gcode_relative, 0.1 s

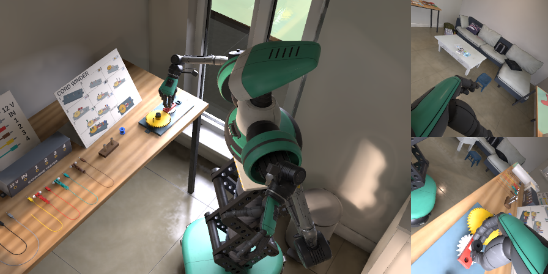R 244 -574 65, 1 -1 -100, 56 83 -1, 17, tips 15 30 124, 23 61 125, 6 63 125, -10 41 58, -21 40 52. L 221 502 569, 85 -1 -53, 8 -98 15, 96, tips 15 12 123, 21 -106 124, 4 -106 125, -13 -107 122, -28 -104 102. Base. Camera 497 1119 1613, -18 -67 -72, -98 18 8

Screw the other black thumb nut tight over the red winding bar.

T1 G91 G1 X0.0 Y0.0 Z0.0 A0.3 B-0.1 C-11.6 S2.2
T1 M100 (ring) -0.1 0.8 -0.9
T1 M100 (little) -0.3 0.7 -1.0
